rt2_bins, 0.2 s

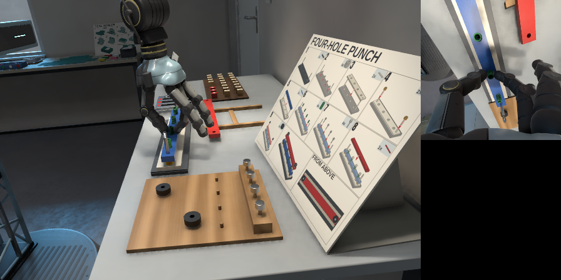R 615 -41 72, 7 1 -100, 96 -27 7, 14, tips 0 -20 176, 30 95 177, 0 17 178, -30 97 176. Base. Camera 768 -801 360, -7 91 -40, 100 4 -8

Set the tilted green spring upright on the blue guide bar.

0 128 128 128 128 128 128 221 128 128 128 128 137 123 128 129 128 128 137 123 128 128 128
